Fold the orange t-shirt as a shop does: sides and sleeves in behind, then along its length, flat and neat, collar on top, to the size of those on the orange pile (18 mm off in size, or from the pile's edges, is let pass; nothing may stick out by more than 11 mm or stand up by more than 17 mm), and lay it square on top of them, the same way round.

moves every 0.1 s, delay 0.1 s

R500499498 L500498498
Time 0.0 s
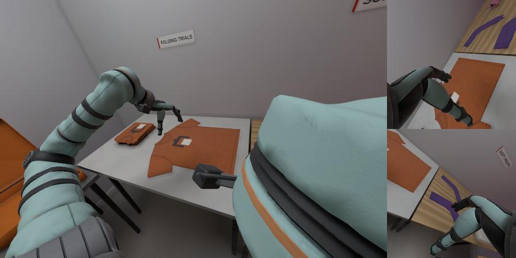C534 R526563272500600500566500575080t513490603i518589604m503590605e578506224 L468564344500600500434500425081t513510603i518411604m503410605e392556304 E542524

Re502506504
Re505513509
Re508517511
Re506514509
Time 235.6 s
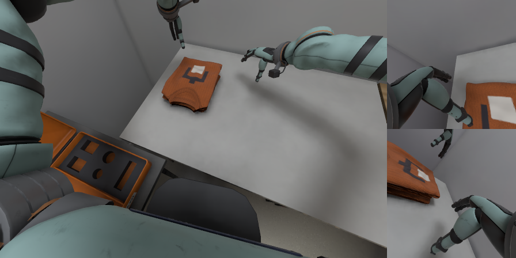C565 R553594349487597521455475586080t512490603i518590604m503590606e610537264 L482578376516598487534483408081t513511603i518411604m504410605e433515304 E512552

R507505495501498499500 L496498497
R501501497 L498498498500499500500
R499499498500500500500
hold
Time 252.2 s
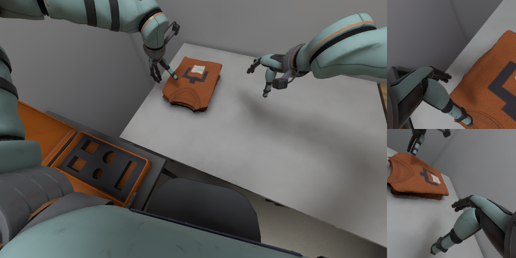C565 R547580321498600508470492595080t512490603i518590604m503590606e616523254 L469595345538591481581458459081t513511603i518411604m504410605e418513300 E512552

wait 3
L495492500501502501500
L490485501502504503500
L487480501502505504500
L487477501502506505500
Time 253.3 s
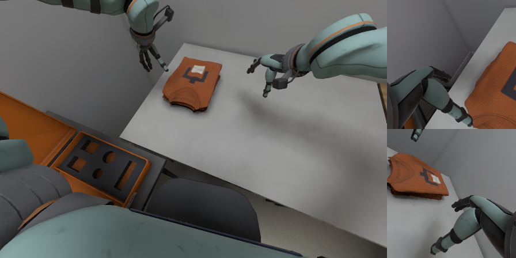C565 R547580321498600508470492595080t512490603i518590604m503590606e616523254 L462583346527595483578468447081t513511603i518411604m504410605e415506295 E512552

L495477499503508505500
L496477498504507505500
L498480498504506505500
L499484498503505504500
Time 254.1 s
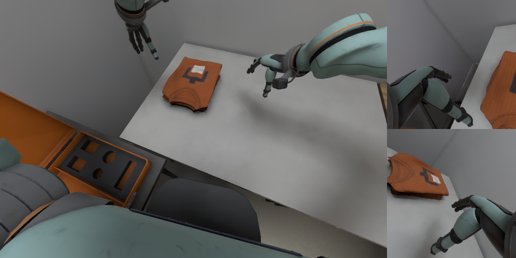C565 R547580321498600508470492595080t512490603i518590604m503590606e616523254 L459568345512599488570483431081t513511603i518411604m504410605e414498289 E512552

hold
hold
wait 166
R497499502500501501500t500505501i500495501m500498499 L502499503499499498500
R494499506t500512501i500488501m500493499 L505500509497497496500
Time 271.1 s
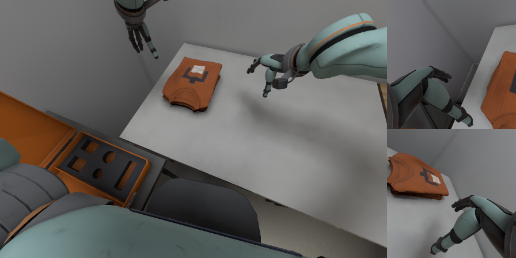C565 R547580321498600508470492595080t512490603i518590604m503590606e616523254 L459568345512599488570483431081t513511603i518411604m504410605e414498288 E512552

R492499511499502500500t500516501i500484501m500488500 L509503516496494493500
R490499516499503501500t500513500i500487500m500487500 L511506521494492491500
R487499519499503501500t500512500i500487500m500487500 L512510521494492490500
R485499519498504501500t500513500i500487500m500488500 L512513518494492489500
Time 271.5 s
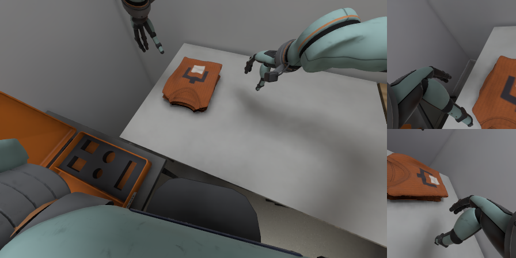C565 R544581326497600507473492596058t513505604i518574605m503578605e612524259 L463569352523596482574471439081t513511603i518411604m504410605e418502293 E512552

R485500519498504501500t500513500i500488500m500488500 L511515515494491489500
R486500519499504501500t500505500i500495500m500488500 L511517513494491490500
R486500519499504502500t500503500i500495500m500495500e480501517 L512520511494492490500
R486501519499503502500t500503500m500495500 L511522509494492490500
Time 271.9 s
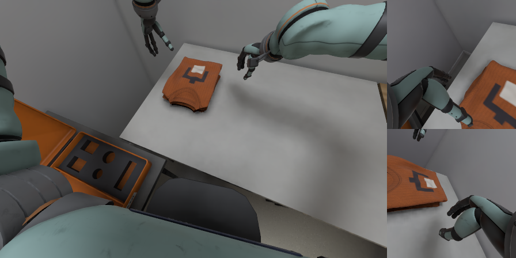C565 R537581335496600504478496598031t512518604i518560605m503563605e604525267 L469577360540589477575454452081t513511603i518411604m504410605e423510300 E512552

R486501519499503501500t500501500i500499500m500499500 L510524507494492491500
R487502519499504501500t501507498i500496499m500497499 L511526505495493492500
R487501518499504501500t500501500i500499500m500498500 L513531502498496495500
R487502517499504502500t500505499i500497499 L514533498
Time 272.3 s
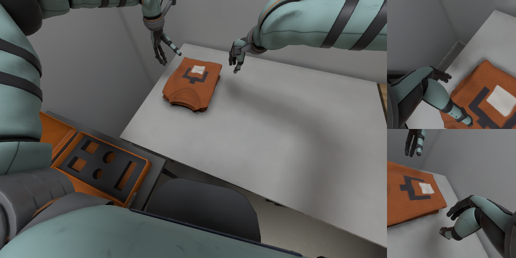C565 R531583344494600501484498599025t513520604i518558605m503559605e595526274 L474588363554580474572440466081t513511603i518411604m504410605e427521305 E512552

R488502517499504502500t501511497i500493498m500496499 L513521495
R488502517499504501500t500501500i500499500m500499500 L510506494
R487504516500504500500t500496501i500504501 L509499494
R487506516501505500500t499493502m500502501 L509498494
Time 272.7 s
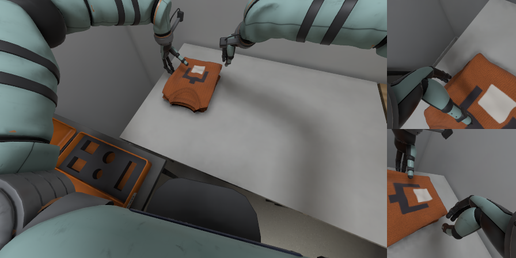C565 R526584352492600498490501599013t513528602i518552604m503556604e586528279 L480598362556579474572439467081t513511603i518411604m504410605e429526307 E512552

R488509516501505500500i500503501 L509498495e509499501
R489512515501505500500 L508498496
R489514515501505500500 L507498496
R489514514501505500500 L505498496
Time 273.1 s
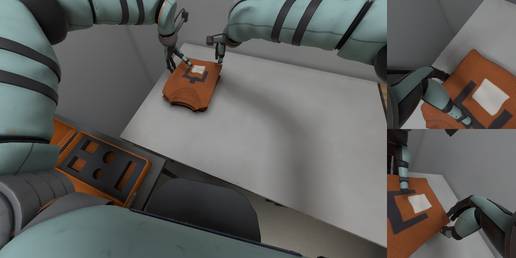C565 R520589360492600499497501600023t513522604i518558605m503558605e576532283 L484598361556579475572439467081t513511603i518411604m504410605e432525307 E512552

R491512511501504500500 L503498497
R494510508501503500500
R497511504501502500500 L498498499
R500512500 L495499501
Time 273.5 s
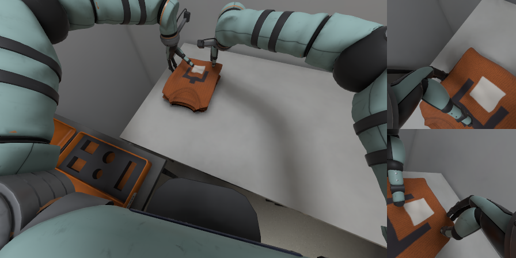C565 R516595366491600499503501600023t513521604i518558605m503558605e567538286 L485597360556579475572439467081t513511603i518411604m504410605e432525307 E512552

R501511498 L491499503
R501508498 L488498503
R500504498 L485498499
R500502498 L484498493
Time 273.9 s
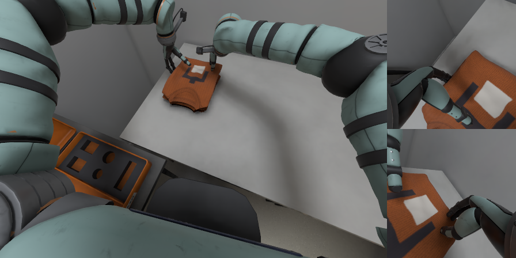C565 R515600366491600500504500600023t513521604i518558605m503558605e566541286 L481597362556579474572439467081t513511603i518411604m504410605e430525307 E512552

L486498485
L490498480
R501495498 L495498480
R501490498 L500498482
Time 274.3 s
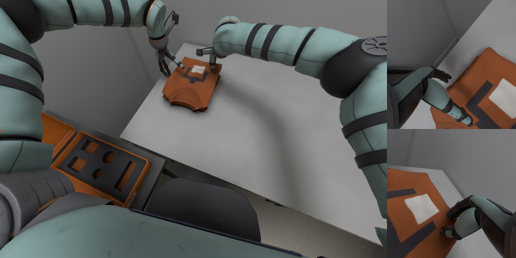C565 R515601366491600500504500600023t513521604i518558605m503558605e566542286 L475597357556579475572439467081t513511603i518411604m504410605e423522304 E512552

R501485499 L505499487
R502482498 L509498492
R503481493500499500500e505487498 L511498495
R504480488500498501500 L510498495
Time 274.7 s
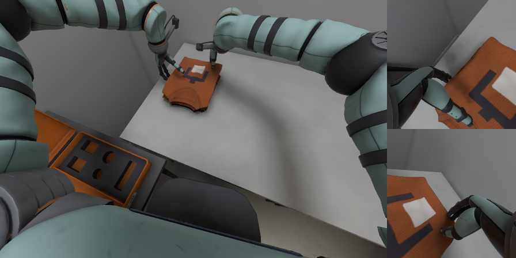C565 R516597366491600500504500600023t513521604i518558605m503558605e567539286 L476598352556579475572439467081t513511603i518411604m504410605e421521303 E512552

R505479486500497501500 L509498495
R505480486500497501500 L507498496
R505480487500497501500 L505498497
R505482488 L504499497
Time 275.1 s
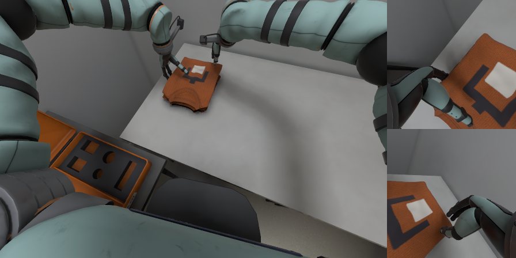C565 R517588361490600501500500600023t513521604i518558605m503558605e573532284 L480598350556579475572439467081t513511603i518411604m504410605e423521304 E512552

R504486490499498500500
R503490493
R502494496
hold
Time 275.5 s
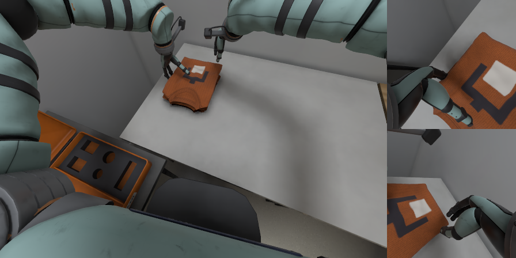C565 R519582358490600500497500600023t513521604i518558605m503558605e578528282 L481598350556579475572439467081t513511603i518411604m504410605e423521304 E512552

hold
R500499498
hold
R502498497501499500500t500495500i500505500m500505500 L499498499
R504498494t500489500i500511500m500510500 L496498501
